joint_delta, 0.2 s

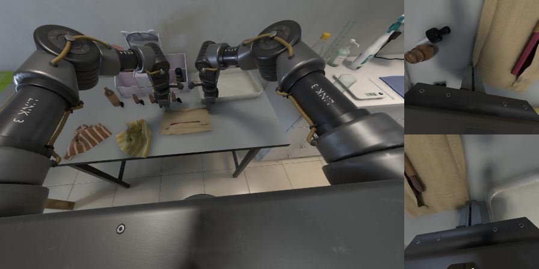R joints 96 -2 -126 57 -62 24 63, 631 -85 15, 0 0 -100, 100 1 0, 2. L joints 97 4 -126 62 -61 22 63, 631 129 14, 0 0 -100, -100 -1 0, 3. Torso joints 627. Base. Head -5 58. Camera 119 -6 559, 53 -5 -85, -9 -100 0

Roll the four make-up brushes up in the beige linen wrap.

R500499499499500501499498 L497494495483501508492499 B500500500 E500500
